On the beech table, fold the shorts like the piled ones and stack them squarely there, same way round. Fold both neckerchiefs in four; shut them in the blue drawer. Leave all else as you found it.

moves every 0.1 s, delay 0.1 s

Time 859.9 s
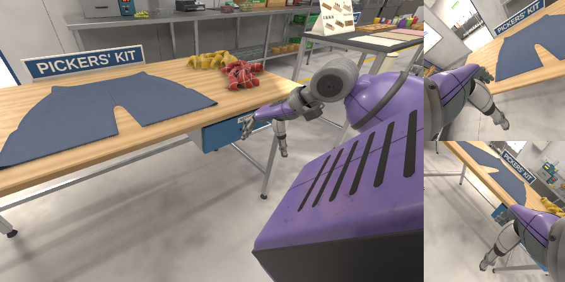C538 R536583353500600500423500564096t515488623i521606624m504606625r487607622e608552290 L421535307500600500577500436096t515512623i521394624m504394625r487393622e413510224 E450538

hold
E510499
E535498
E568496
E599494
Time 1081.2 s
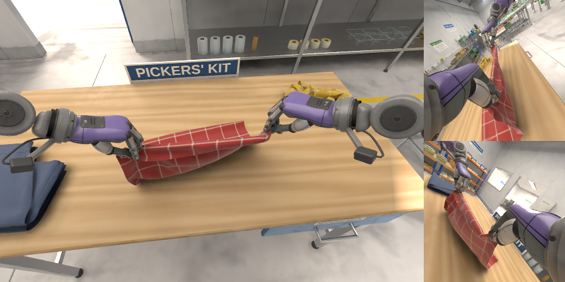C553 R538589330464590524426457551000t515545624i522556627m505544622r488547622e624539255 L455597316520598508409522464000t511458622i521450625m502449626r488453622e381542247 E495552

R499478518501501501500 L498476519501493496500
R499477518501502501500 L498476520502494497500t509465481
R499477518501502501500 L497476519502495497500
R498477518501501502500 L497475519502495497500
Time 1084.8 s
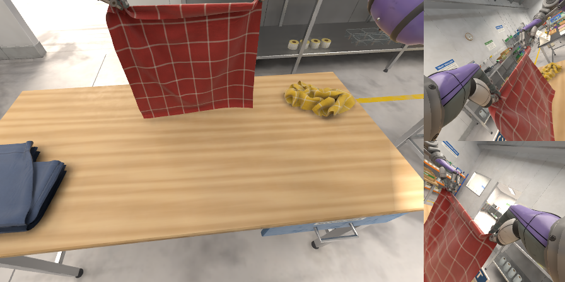C553 R532541394457582539440442555000t515545624i522556627m505544622r488547622e592537297 L448542386534587535439549438000t512458623i522450626m502449627r488453622e406530285 E495552

hold
hold
hold
hold
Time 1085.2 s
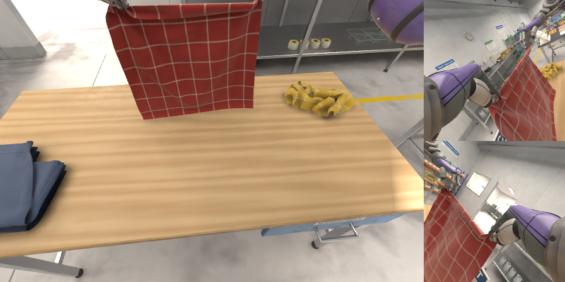C553 R532541394457582539440442556000t515545624i522556627m505544622r488547622e592537297 L448542386534587535439549438000t512458623i522450626m502449627r488453622e407530285 E495552

hold
hold
hold
hold
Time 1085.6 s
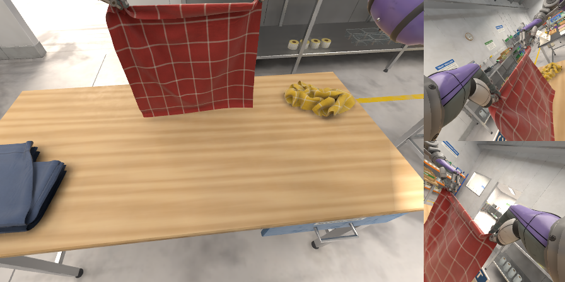C553 R532541394457582539440442556000t515545624i522556627m505544622r488547622e592537297 L448542386534587535439549438000t512458623i522450626m502449627r488453622e407530285 E495552

hold
hold
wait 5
R500502499 L500503499
R500505498 L500505498
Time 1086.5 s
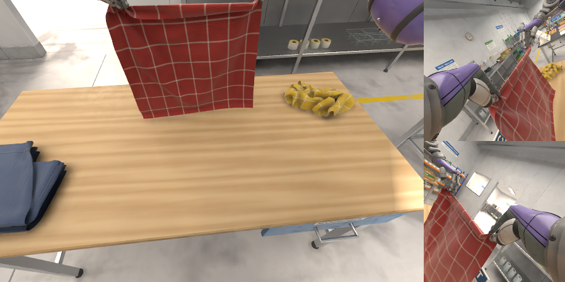C553 R532541394457582539440442555000t515545624i522556627m505544622r488547622e592537297 L448542386534587535439549438000t512458623i522450626m502449627r488453622e407530285 E495552

R501508497 L500508497
R501508497500500499500 L500508497500501500500
R501510496 L500510496
R501512495 L500511495500501500500
